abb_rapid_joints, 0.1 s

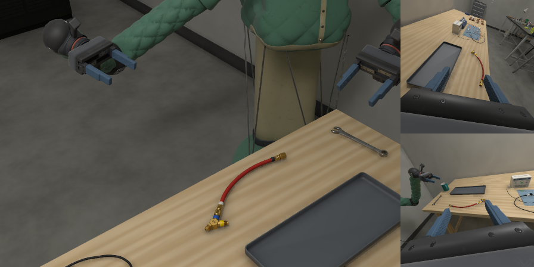R joints 5 56 28 106 -64 72 -44, 664 -587 1077, 59 78 -23, 80 -60 2, 79. L joints 43 23 -31 122 -130 72 9, 755 -21 1031, 55 -72 -42, -78 -62 5, 79. Torso joints 574. Camera 1721 -399 1663, -80 0 -60, 4 100 -5
T_ROB_R: MoveAbsJ [5.2,56.1,28.4,106.3,-64.0,71.9,-44.2], vmax, fine, tool0;
T_ROB_R: g_MoveTo 79.1;
T_ROB_L: MoveAbsJ [42.7,22.6,-31.0,121.5,-129.5,71.5,9.3], vmax, fine, tool0;
T_ROB_L: g_MoveTo 79.1;
Set_torso [574.5];

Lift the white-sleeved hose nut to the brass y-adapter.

T_ROB_R: MoveAbsJ [13.1,60.7,15.4,101.5,-58.4,72.2,-50.4], vmax, fine, tool0;
T_ROB_L: MoveAbsJ [46.2,18.1,-35.1,117.2,-133.9,76.3,14.1], vmax, fine, tool0;
Set_torso [573.6];
